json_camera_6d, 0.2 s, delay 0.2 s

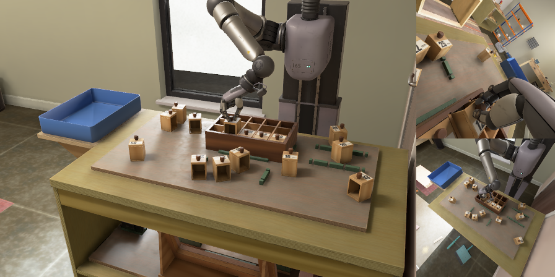R 77 -69 1396, 1 88 48, -100 -4 9, 6, tips 12 29 104, 20 46 105, 5 47 105, -8 37 47. Base. Camera 721, -3 -89 -46
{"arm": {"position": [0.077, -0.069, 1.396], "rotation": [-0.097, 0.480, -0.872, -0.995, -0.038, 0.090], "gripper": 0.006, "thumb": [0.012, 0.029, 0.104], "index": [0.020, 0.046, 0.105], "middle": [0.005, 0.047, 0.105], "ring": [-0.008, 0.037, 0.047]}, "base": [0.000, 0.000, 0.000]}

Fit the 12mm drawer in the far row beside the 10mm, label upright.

{"arm": {"position": [0.078, -0.032, 1.414], "rotation": [-0.087, 0.482, -0.872, -0.996, -0.031, 0.082], "gripper": 0.000, "thumb": [0.014, 0.044, 0.098], "index": [0.018, 0.038, 0.101], "middle": [0.005, 0.040, 0.101], "ring": [-0.008, 0.037, 0.047]}, "base": [0.000, 0.000, 0.000]}
